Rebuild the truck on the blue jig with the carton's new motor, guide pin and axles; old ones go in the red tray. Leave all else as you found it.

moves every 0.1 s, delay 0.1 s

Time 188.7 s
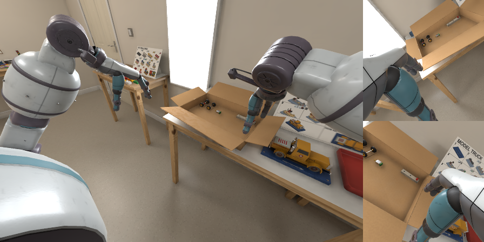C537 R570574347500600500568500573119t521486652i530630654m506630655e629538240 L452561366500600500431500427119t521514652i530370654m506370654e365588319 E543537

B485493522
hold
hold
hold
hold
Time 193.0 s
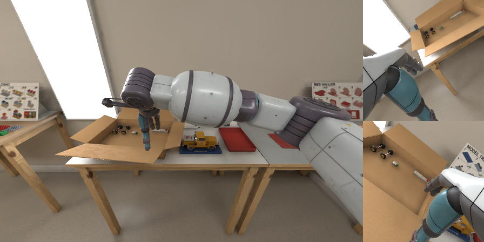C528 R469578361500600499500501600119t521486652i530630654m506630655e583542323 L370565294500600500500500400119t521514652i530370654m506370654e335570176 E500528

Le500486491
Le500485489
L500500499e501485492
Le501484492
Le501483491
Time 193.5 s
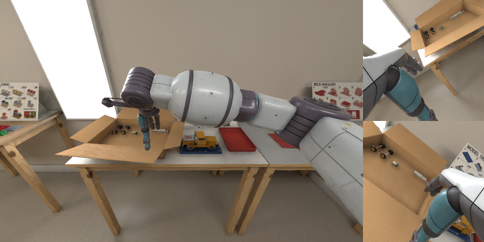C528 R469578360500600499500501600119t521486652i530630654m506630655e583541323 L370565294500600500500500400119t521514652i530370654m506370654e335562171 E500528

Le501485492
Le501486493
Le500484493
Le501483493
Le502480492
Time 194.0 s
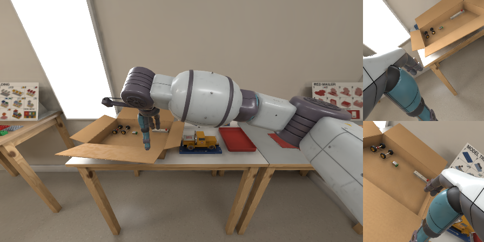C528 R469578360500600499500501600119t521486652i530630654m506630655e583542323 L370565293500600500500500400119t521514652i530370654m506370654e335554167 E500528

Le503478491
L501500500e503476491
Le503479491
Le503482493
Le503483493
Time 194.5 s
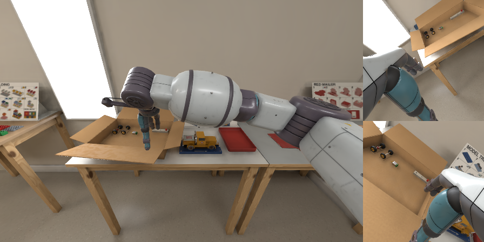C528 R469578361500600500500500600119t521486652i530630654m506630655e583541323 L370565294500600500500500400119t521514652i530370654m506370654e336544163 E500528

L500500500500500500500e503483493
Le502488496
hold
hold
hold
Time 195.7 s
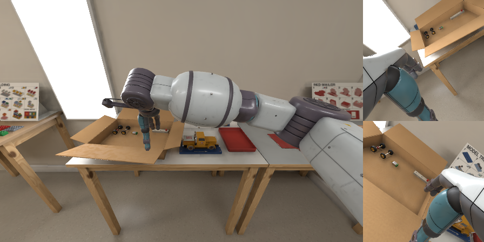C528 R469578361500600499500501600119t521486652i530630654m506630655e583542323 L370565294500600500500500400109t521514652i527371653m506398651e337538161 E500528

Lm501533454
Lm500510474
Lm501503491
Lm501501494
hold
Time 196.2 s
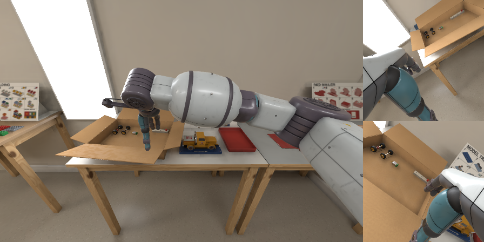C528 R469578361500600499500501600119t521486652i530630654m506630655e583542323 L370565294500600500500500400085t521514652i522371653m508446597e337538161 E500528

hold
Ri498500500m500488500
Ri495500500m500458491
Ri493500499m501433464
Ri494500499m503440445
Rm501467454
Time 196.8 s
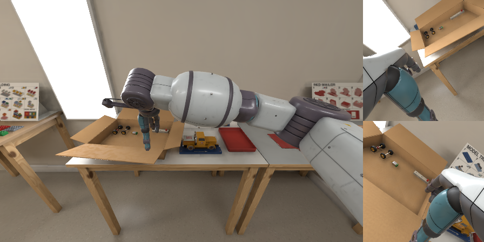C528 R469578361500600499500501600102t521486652i525629653m507588644e583542323 L370565294500600500500500400085t521514652i522371653m509446593e337538161 E500528

Rm500490477
Rm501497491
Rm501499493
hold
R501500501t500502501i499491502 L500500502t500498501i499509502
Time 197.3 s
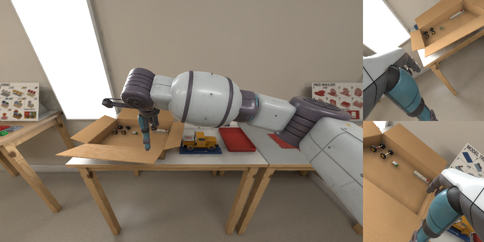C528 R469578361500600499500501600085t521486652i522629653m508554596e583542323 L370565294500600500500500400085t521514652i522371653m509446593e337538161 E500528

R507501503500500501500t500505501i499487502 L501501508t500495501i499513502e496505512
R516501506500500502500t500508501i500485501 L503503518500501501500t500492501i500515501e490515525
R529503512500500504500t500511501i500488500 L507505533500501502500t500489501i500512500e484521544
R540502517500500506500t500512501i500490500 L509505546500501503500t500488501i500510500e483515560
R548504520500500507500i500490500 L511506553500502504500i500510500
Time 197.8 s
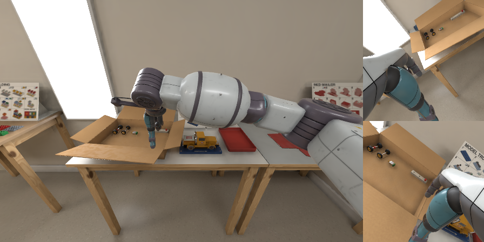C528 R476579363497600500500500600070t522494654i522613654m509554593e591543321 L371566301499600500499500400070t522506654i522387654m509446593e334544172 E500528

R551505520500500508500t500505498i500489500e552515477 L512507555500502504500t500495498i500511500e489503564
R551503520500500508500t500506499i500494500e551512474 L511507555501501504500t500494499i500511500e494498562
R551503520500500507500t500509499i500494500e547512473 L510506555501501504500t500491499i500506500
R551503520500500507500t500510500i500495500e543512472 L510508555501502504500t500490500i500505500
R551503521500500508500t500511500e542511470 L511508556501502504500t500489500
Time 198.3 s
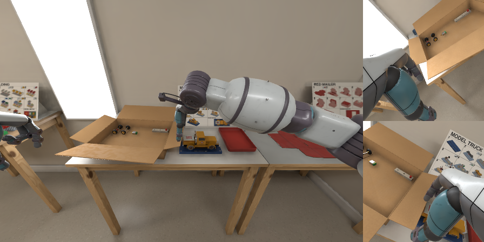C528 R501580373484599500500500600050t522507653i521600654m509554593e617550308 L376569330492600500496499400049t522493653i521402654m509446593e328543204 E500528

R551504521500500508500t500502500i500499500e538511470 L511508556501502504500t500495500i500500501
R551505520500500508500t500510500i501489499m500500498e535510470 L511507556501502504500t500491500i501510499m500500498
R550505519500500507500t500501500i500500501m499500500e530509472 L510507556t499500500i500501500m500499500
R547507518500500507500t500504500i500501500m500500501e526509474 L511508556501501503500t500497501
R535513514501500506500e519510479 L510508556502502504500t500498500m500500501e515490549
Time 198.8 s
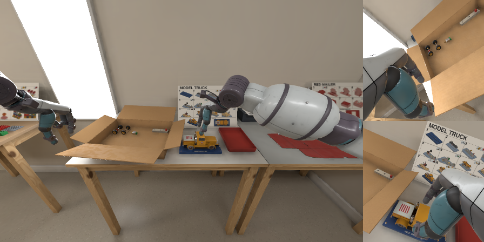C528 R525582383472596499500500600035t522517653i522592654m509554592e636556293 L381572357487599500493499400035t522482653i522408654m509446592e332540234 E500528

R522519510e512510486 L511509556502502504500e517489548
R510519504t500501500e505509493 L510507556502502504500i500499500e521493547
R503516501500501501500e502508496 L510509555501502504500e521498548
R499509500e501503498 L509512555501501504500e524499546
R500503500500500500500 L509518552502501503500e524503542
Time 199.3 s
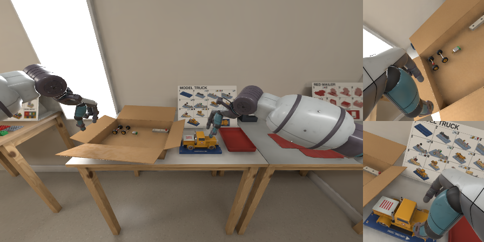C528 R538590389466594500500500600036t522519653i522596654m509554593e642560286 L387576389480598501490499401034t522479653i522405655m509446593e342536261 E500528

L507530542502501503500
L505542529e514506521
L502549515501501501500e507505510
L499549504e502502503
L498539499e499502499
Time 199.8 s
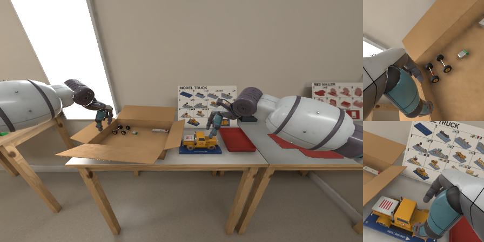C528 R538591389466594500500500600036t522519653i522596654m509554593e642560286 L391593409476597502488499401034t522479653i522405655m509446593e352538277 E500528

L499523499e499502499
L499512499e499503499
Le499499498
hold
hold
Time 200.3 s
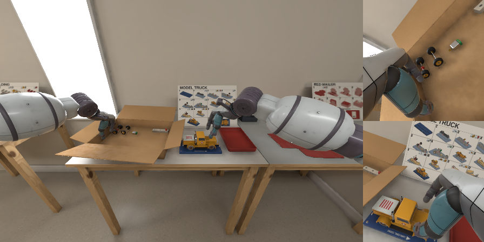C528 R538591389466594500500500600036t522519653i522596654m509554593e642560286 L390604409476597502488500401034t522479653i522405655m509446593e352538277 E500528

hold
L498501501
L496500502
L495500503
L494500503
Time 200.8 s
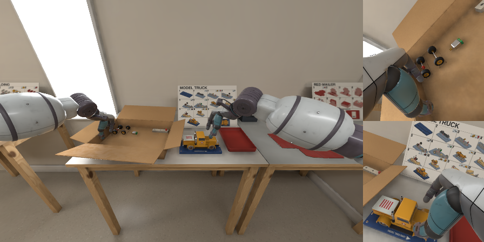C528 R538591389466594500500500600036t522519653i522596654m509554593e642560286 L389604409476597502488500401034t522479653i522405655m509446593e352538277 E500528

L494500503
L495500502
L495500502
L494500502
L494500502
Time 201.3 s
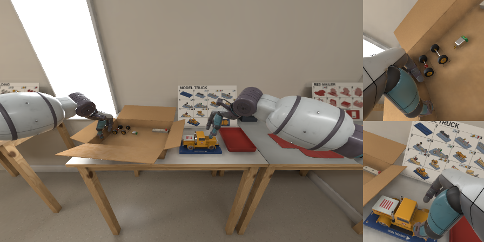C528 R538591389466594500500500600036t522519653i522596654m509554593e642560286 L386604410476597502488500401034t522479653i522405655m509446593e352538278 E500528

L494500501
L494500500
L493500500t499500500
L494500500
L494500500
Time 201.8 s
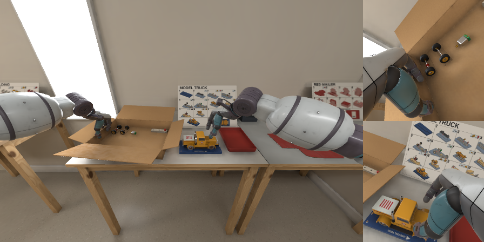C528 R538591389466594500500500600036t522519653i522596654m509554593e642560286 L383604411476597502488499401034t522479653i522405655m509446593e351538277 E500528

L494500500
L494500500
L494500500t499500500
L494500500
L494500500t498500500
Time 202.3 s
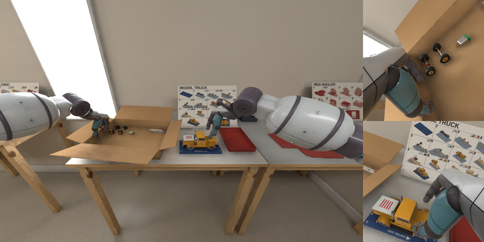C528 R538591389466594500500500600036t522519653i522596654m509554593e642560286 L380604411476597502488500401034t522479653i522405655m509446593e351538276 E500528

L494500500
L495500500
L497500500t499501501
hold
hold
hold
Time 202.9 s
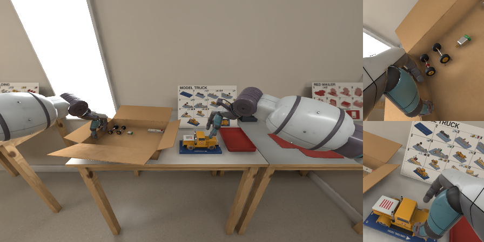C528 R538591389466594500500500600036t522519653i522596654m509554593e642560286 L377604411476597502488500401034t521479654i522405655m509446593e350538275 E500528

L504494500
L510486500e501498501
L520474497500501497500t500500499e500494499
L528467492499501494500e499493498
L533461487499502490500
L536464482498503487500
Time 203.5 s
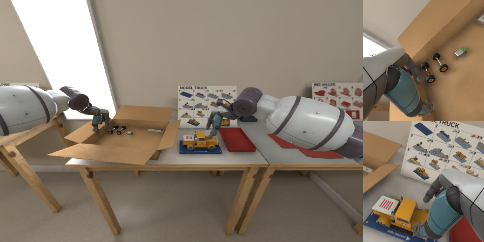C528 R538591389466594500500500600036t522519653i522596654m509554593e642560286 L385595409480598503487500401034t521479653i522405655m509446593e350536275 E500528

L540467482497503486500
L545475483497503487500
L551483486497503490500e504497505
L554489488496503491500e507499510
L555496490496503493500e510499514
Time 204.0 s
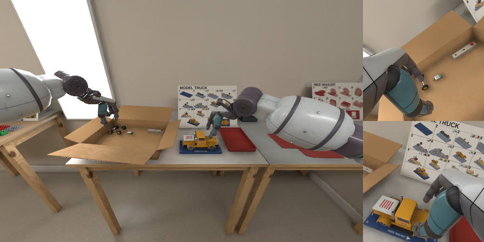C528 R538591389466594500500500600036t522519653i522596654m509554593e642560286 L409580400501600500482500402034t521479653i522405655m509446593e349532273 E500528

L555498491496503494500e512498516
L556500490497503494500e513497517
L555499491497503494500e513497516
L555499491497503494500e515498518
L555499491497503494500e517500520
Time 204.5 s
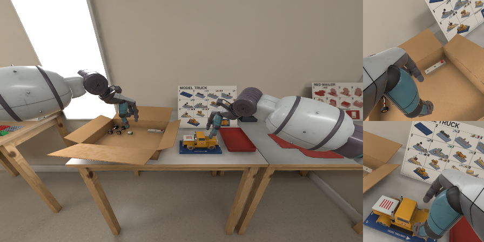C528 R538591389466594500500500600036t522519653i522596654m509554593e642560286 L439579395512599493476496403034t521479653i522405655m509446593e356531281 E500528

L556499490497503494500e516501518
L556499490497502494500e519499520
L555498491497502494500e520499520
L555500491497503494500e522500521
L555501491497503494500e523501521
